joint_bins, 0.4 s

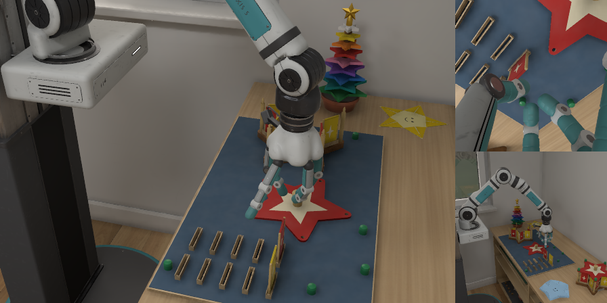R joints 17 39 97 1 43 -5, 599 -163 921, 1 0 -100, 98 -21 1, 16, tips 0 -16 147, 112 -36 131, 9 13 147, -9 13 146, -111 -36 130. Torso joints 725. Base. Camera 691 -1012 1561, -21 81 -54, 97 25 0

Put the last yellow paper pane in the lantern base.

159 146 106 128 133 68 26 128 128 128 128 128 128 128 128 128 128 128 128 128 128 128 128 128 128 128
